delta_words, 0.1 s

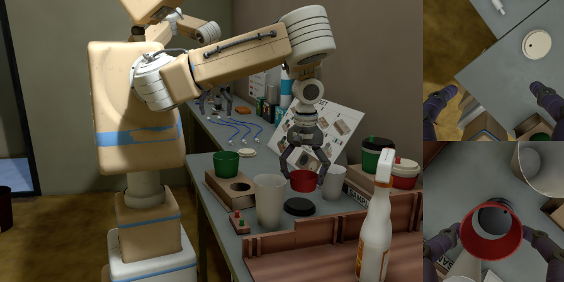R 237 379 854, 1 100 0, -86 1 50, 69, tips 0 -46 146, 0 40 146. L 10 307 1347, 0 100 0, 92 0 -39, 94, tips 0 56 146, 0 -55 147. Base. Camera 487, -1 30 95, 100 2 0

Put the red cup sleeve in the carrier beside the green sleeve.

R left 43 down 5 away 35 tipaway 0 close 3t500501500i500498500 L right 0 open 1t500500500i500500500 B500500500
